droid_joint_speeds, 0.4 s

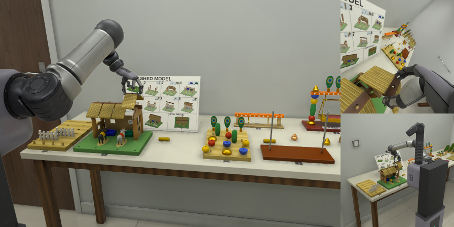R joints 126 21 40 76 -77 -92 127, 563 -212 1008, 0 0 -100, 0 -100 0, 52, tips 13 8 105, 20 72 105, 5 72 105, -9 35 49. Torso joints 749. Base. Camera -542 -605 1296, 93 19 -32, 19 -98 -3

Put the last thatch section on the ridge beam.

[-0.21, -0.10, -0.02, -0.25, -0.01, 0.09, -0.07, 0.54, 0.000, 0.000, 0.000, 0.000, 0.000, 0.000, 0.000, 0.000, 0.000, 0.000, 0.000, 0.000, 0.001, 0.000, 0.000, 0.000]
